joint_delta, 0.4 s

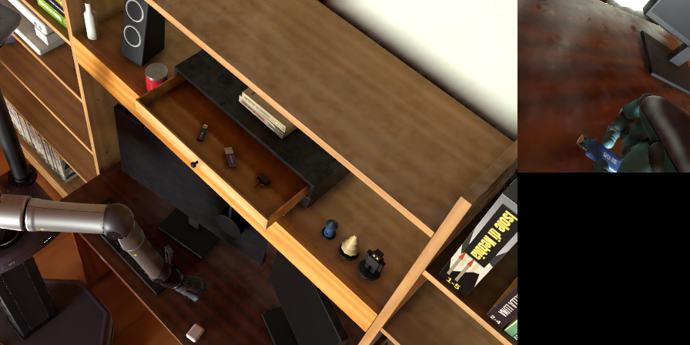R joints -43 89 2 72 -2 -18 -2, 455 416 806, -1 -1 -100, 69 73 -1, 6, tips 18 32 107, 18 60 108, 7 45 63, -10 43 56, -22 42 51. Torso joints 928. Camera 1120 -204 2909, -34 46 -82, 70 71 10

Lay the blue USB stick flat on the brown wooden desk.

R500554500445500498499494t500506497i501492496m500500500r500500500l501500501
